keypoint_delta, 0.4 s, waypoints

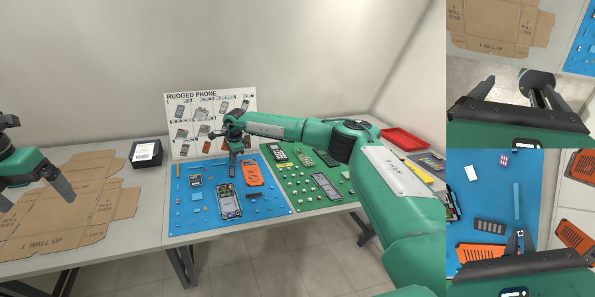R 43 540 590, 0 100 0, -35 0 94, 12. L -389 318 221, 0 100 0, 98 0 19, 110. Base. Camera 554, 0 63 78, 100 0 0

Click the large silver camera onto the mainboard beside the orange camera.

R490487471498500504503500496 L500500500500500500500500500 B500500500
